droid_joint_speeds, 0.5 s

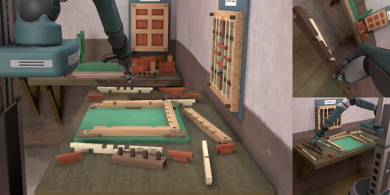R joints -70 64 77 -2 -31, 305 657 65, 34 3 -94, -8 100 0, 0, tips 15 36 124, 16 57 125, 6 44 66. Torso joints 717. Base. Camera 336 -1197 413, 2 97 -22, 100 -2 1

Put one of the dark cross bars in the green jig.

[0.00, -0.04, 0.02, 0.01, 0.00, 1.00, 0.000, 0.000, 0.000, 0.000, 0.000, 0.000, 0.000, 0.002, -0.005, 0.000, 0.000, 0.000, 0.000]
